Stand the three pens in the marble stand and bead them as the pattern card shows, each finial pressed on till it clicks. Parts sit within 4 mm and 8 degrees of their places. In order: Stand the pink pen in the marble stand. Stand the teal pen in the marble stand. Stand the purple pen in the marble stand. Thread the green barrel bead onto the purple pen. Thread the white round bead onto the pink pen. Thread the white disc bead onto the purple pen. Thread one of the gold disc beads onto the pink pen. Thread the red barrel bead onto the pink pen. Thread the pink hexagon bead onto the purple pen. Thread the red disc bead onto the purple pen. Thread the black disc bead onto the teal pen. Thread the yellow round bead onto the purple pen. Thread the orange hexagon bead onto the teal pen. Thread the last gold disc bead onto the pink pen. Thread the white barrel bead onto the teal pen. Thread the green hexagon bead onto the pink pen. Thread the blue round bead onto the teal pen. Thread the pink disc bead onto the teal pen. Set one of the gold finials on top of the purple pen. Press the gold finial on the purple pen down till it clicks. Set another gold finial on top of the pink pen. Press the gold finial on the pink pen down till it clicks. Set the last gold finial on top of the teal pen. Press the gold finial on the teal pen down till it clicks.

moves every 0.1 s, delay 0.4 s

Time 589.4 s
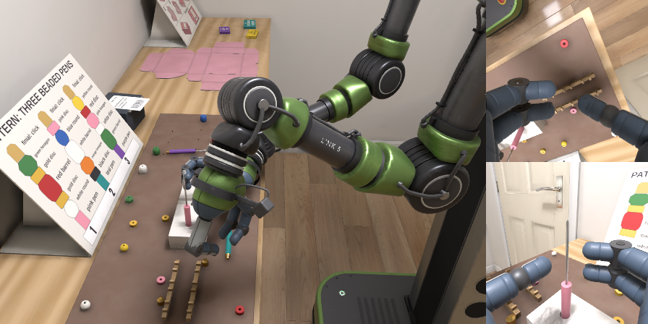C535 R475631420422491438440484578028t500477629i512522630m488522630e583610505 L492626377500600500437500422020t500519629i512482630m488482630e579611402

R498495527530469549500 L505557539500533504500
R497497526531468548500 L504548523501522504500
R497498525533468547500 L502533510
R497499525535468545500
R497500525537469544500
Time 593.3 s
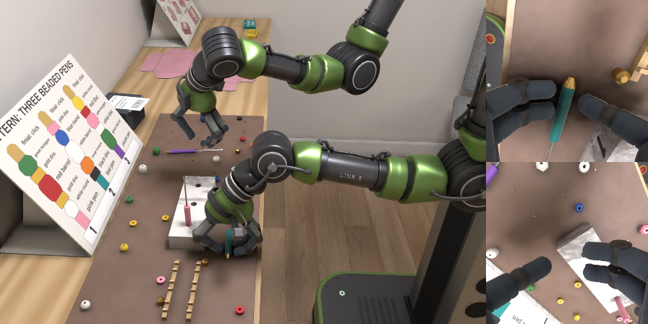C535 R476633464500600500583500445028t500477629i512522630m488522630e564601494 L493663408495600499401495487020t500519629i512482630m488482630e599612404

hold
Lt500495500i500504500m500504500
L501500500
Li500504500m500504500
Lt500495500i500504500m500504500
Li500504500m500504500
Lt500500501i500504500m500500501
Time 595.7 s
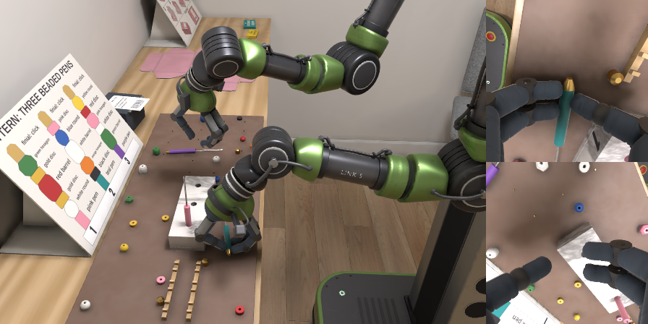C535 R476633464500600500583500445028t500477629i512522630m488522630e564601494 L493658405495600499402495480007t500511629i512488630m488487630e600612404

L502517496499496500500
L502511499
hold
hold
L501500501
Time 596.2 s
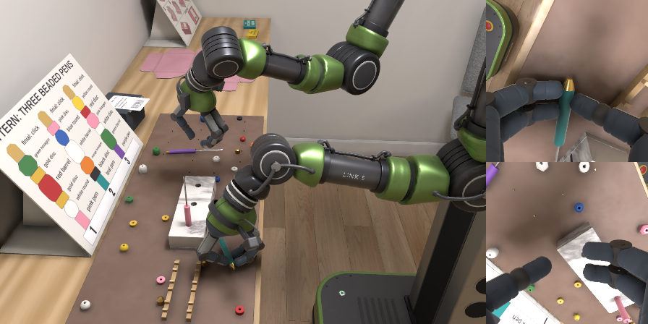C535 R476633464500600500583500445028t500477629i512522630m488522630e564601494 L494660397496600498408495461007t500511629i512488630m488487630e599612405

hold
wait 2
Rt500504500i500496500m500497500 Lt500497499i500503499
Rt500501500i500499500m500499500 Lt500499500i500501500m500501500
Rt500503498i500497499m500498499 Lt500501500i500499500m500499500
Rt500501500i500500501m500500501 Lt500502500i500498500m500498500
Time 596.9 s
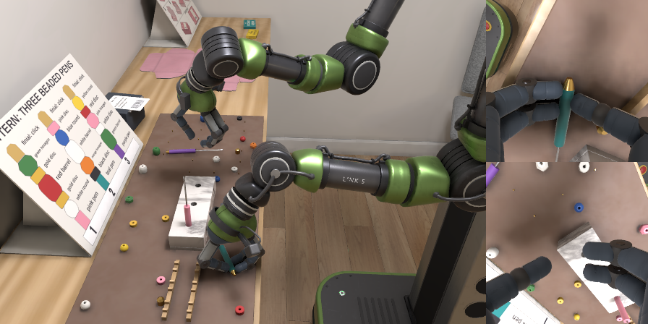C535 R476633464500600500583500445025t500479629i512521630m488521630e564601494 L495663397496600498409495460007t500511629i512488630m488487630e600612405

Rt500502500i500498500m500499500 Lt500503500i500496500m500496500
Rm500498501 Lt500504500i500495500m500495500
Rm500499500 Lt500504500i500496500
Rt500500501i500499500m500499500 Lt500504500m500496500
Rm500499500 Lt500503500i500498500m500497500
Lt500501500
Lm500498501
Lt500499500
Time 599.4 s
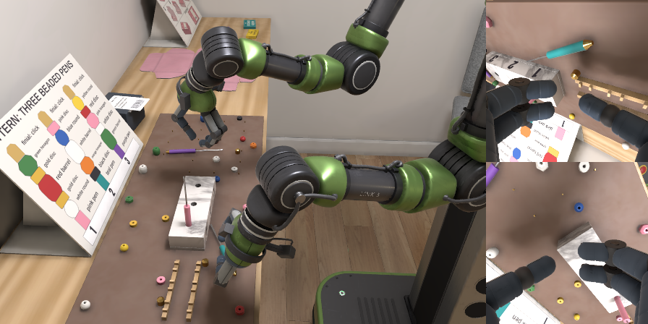C535 R476633464500600500583500445020t500481630i512518630m488518630e564601494 L492645392462575555477550416021t500520630i512482631m488482630e596612405

R505475491500495500500 L494490490532445488500
R510472479500490500500 L493490490531445487500
R519476461501484500500 L492491490530445486500
R527484445501479501500 L491491489530445484500
R533496433500474501500 L490491489529445483500
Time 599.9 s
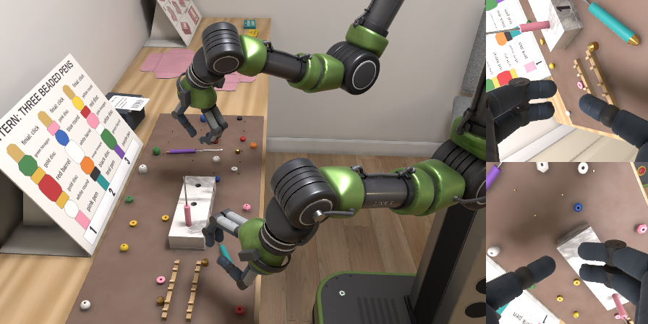C535 R477630464500600500584500446020t500481630i512518630m488518630e564601494 L488640387429555544537582457021t500520630i512482631m488482630e599612406

R535506428500472502500 L489491488529445481500
R532517427500470502500 L487491487528446479500
R528525427500470502500 L486491487528446477500
R518535429499471501500 L485491485527447475500
R510543433499473501500 L484491484527447473500
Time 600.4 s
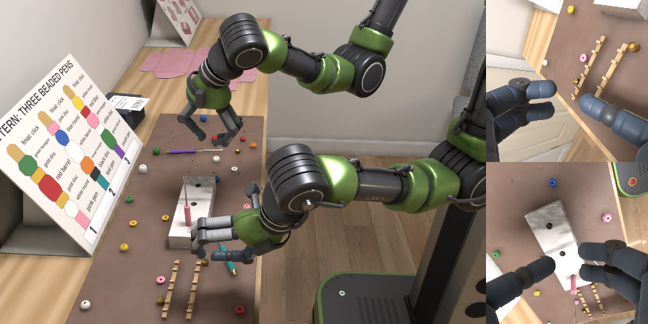C535 R487624442498600501596502473020t500481630i512518630m488518630e567601487 L484637381422562502558571540021t500520630i512482631m488482630e594612404

R501552444499476501500 L482492482527449471500
R496555457499479502500 L481493480526450470500
R495550474499486502500 L480494478525453469500
R497538488498492501500 L481494477522458470500
R499522497498496501500 L484495480517469476500
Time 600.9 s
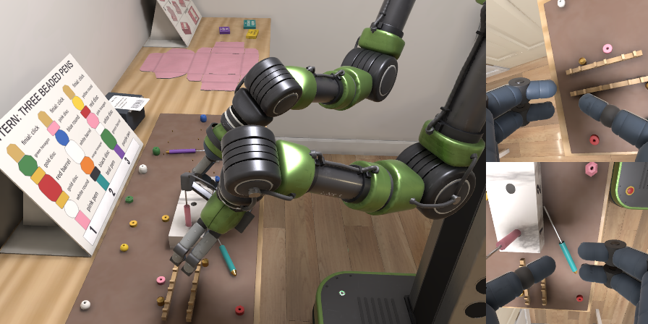C535 R494636416497600501600503509020t500481630i512518630m488518630e570600480 L478634375451585483527533590021t500520630i512482631m488482630e579611398

R500510501 L488496484511481484500
L493497492505491492500
L498498496502496497500
hold
hold
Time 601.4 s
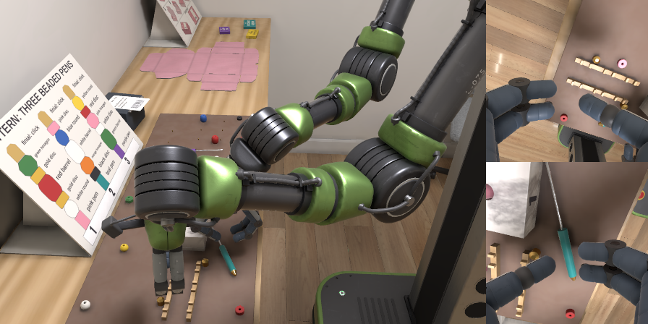C535 R492653406495600499596505526020t500481630i512518630m488518630e569598477 L471633366498600499475501597021t500520630i512482631m488482630e552599385

hold
hold
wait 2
R500499501
hold
hold
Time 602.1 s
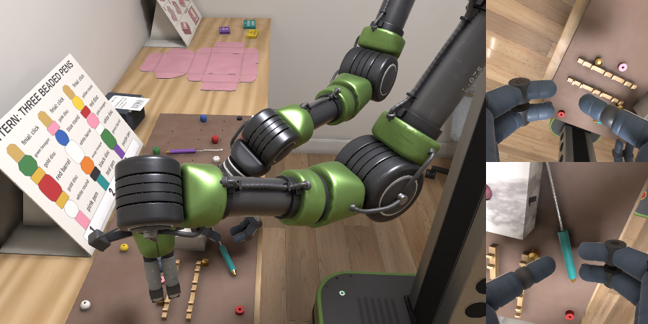C535 R492653406495600499596505526020t500481630i512518630m488518630e570598477 L470633364501600501471500596021t500520630i512482631m488482630e551598383

R501499501
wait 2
R500506501500496500500
R499513500500492500500
R499521500500491500500
R499524500499493500500
R500523500
R501518501
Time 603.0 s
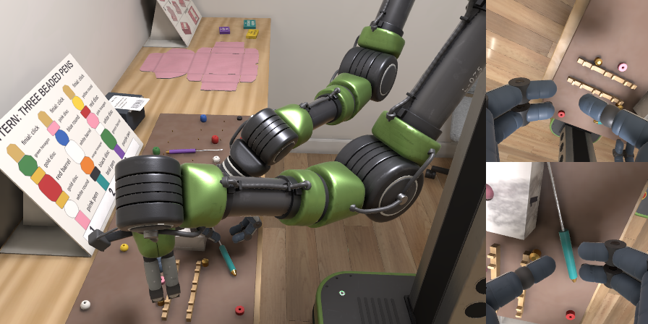C535 R492654406495600499596505528020t500481630i512518630m488518630e569598477 L470633364501600501471500596021t500520630i512482631m488482630e551598383

R501510501
hold
hold
hold
hold
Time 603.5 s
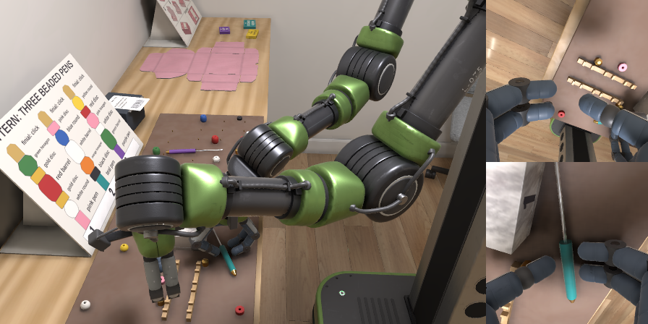C535 R491663406496600498593505535020t500481630i512518630m488518630e569597477 L470633364501600501471500596021t500520630i512482631m488482630e551598383

hold
R502500501
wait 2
Rt500505500i500495500m500495500
R501500501
Rt500505500
Rt500505500i500495500m500495500
Rt500505500i500495500m500495500
Rt500505500i500495500m500495500
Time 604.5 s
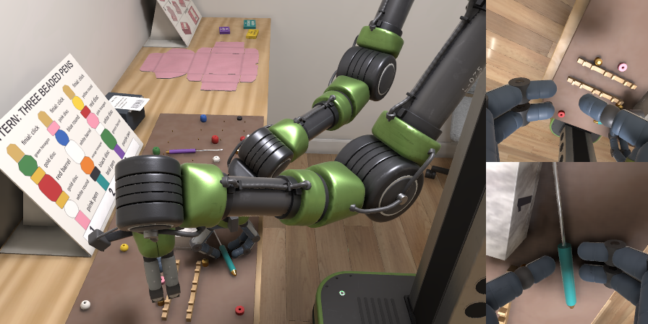C535 R492663406495600498593505535019t500481630i512517630m488517630e569598477 L470633364501600501471500596021t500520630i512482631m488482630e551598383

Rt500502499i500500499m500500499
Rt500504497i500499498m500499498
Rt500506495i500497497m500497497
hold
Rt500505497m500496498
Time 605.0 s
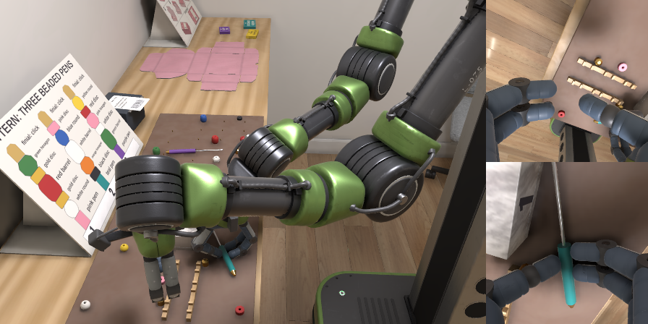C535 R491663406495600498593505535008t500486631i512511631m488511631e569598477 L470633364501600501471500596021t500520630i512482631m488482630e551598383

Rt500504498
hold
hold
R501492501
R501484501499501499500
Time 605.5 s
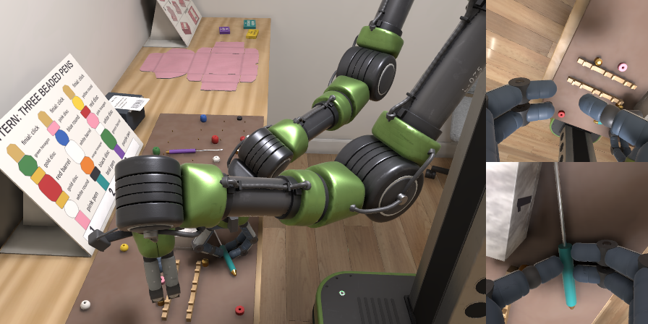C535 R492663406495600498593505535007t500488628i512512630m488512630e569598477 L470633364501600501471500596021t500520630i512482631m488482630e551598383

R502474502492507494500
R504468503483514487500
R508464506473522478500
R511462508466528472500
R512463510463532468500
R512464511463534465500
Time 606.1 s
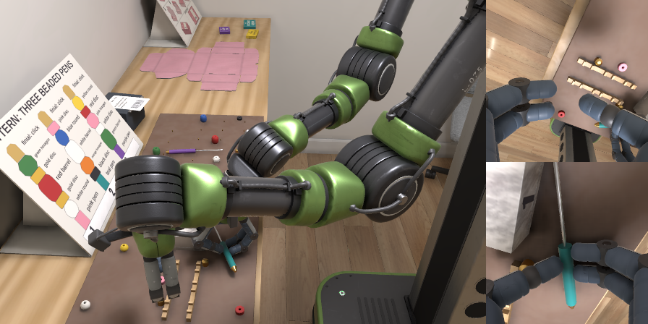C535 R492660406497600496594504533007t500488628i512512630m488512630e569598478 L470633364501600501471500596021t500520630i512482631m488482630e551598383

R510467513463535464500
R507469514464535463500
R504471515465535462500t500503499i500496498
R501472516466535461500
R498474517467534460500
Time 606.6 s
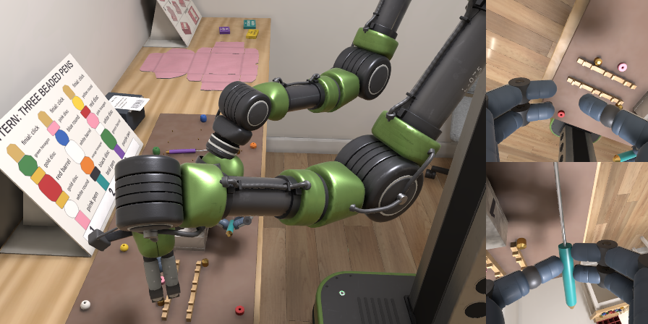C535 R496645408522584450597475500007t500488628i512512630m488512630e569602489 L470633364501600501471500596021t500520630i512482631m488482630e551598383

R495475517467534459500
R492477517468533458500
R490479517468533457500
R487481518468531457500
R486483518468530456500
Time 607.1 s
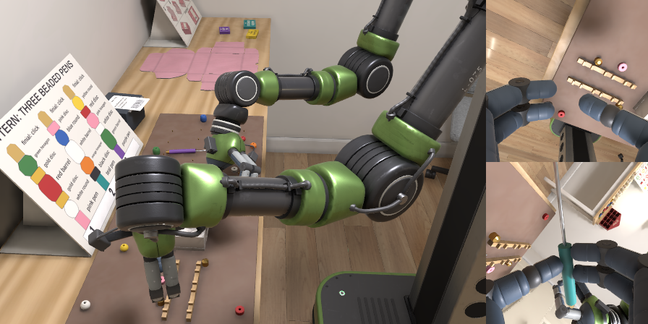C535 R497631413516531406558420484007t500488629i512511630m488511630e576608502 L470633364501600501471500596021t500520630i512482631m488482630e551598383

R483485519468529456500
R482487519468528455500
R480490520468526454500
R478493520467525453500
R477499520466523453500
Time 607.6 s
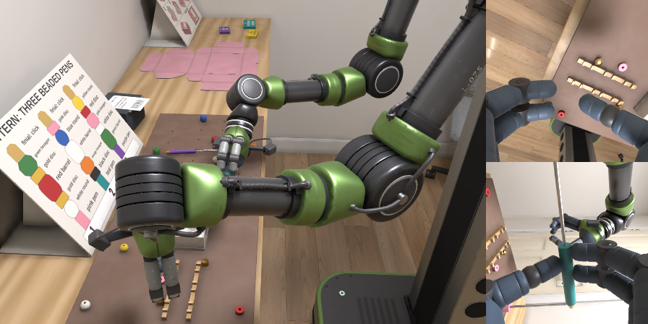C535 R491622420476489404497401512007t500488629i512511630m488511630e585611508 L470633364501600501471500596021t500520630i512482631m488482630e551598383

R476505520465521453500
R478515519464519454500
R480523517465517456500
R487530513470513463500
R493531508478509473500
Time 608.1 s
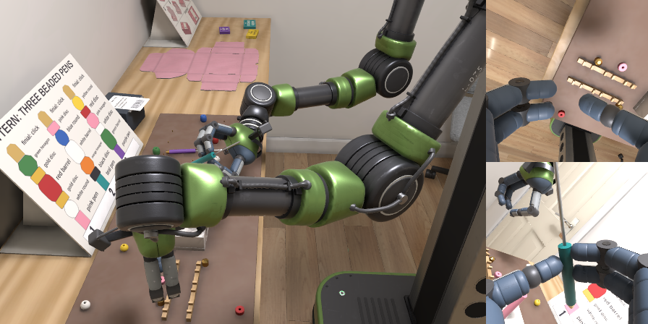C535 R482619427436480426456430556007t500488629i512511630m488511630e590611510 L470633364501600501471500596021t500520630i512482631m488482630e551598383

R498530504487505484500
R500526502
R501518501498501498500
hold
hold
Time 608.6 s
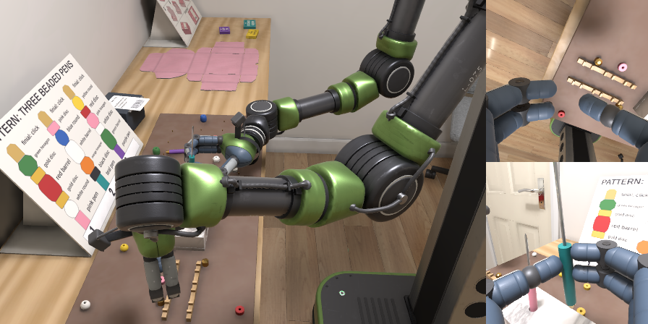C535 R473629434414499449449496586007t500488629i512511630m488511630e591611510 L470633364501600501471500596021t500520630i512482631m488482630e551598383

hold
hold
hold
hold
R501498501
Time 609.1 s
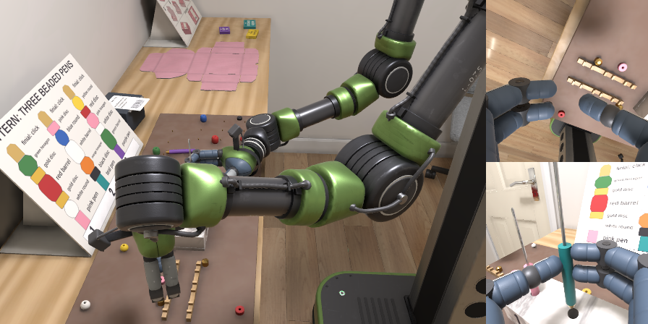C535 R473635434413500450450500587007t500488629i512511630m488511630e590611509 L470633364501600501471500596021t500520630i512482631m488482630e551598383

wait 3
R500504501
R500509501
R500514501
R500515501
R501515501
R501515501
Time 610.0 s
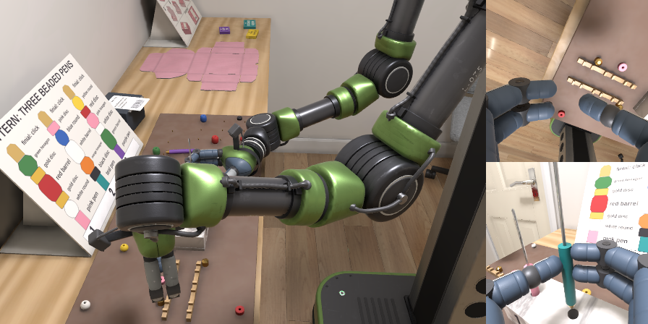C535 R473636434413500450450500587007t500488629i512511630m488511630e589611509 L470633364501600501471500596021t500520630i512482631m488482630e551598383

R501516501
R501515501
R501511501
hold
hold
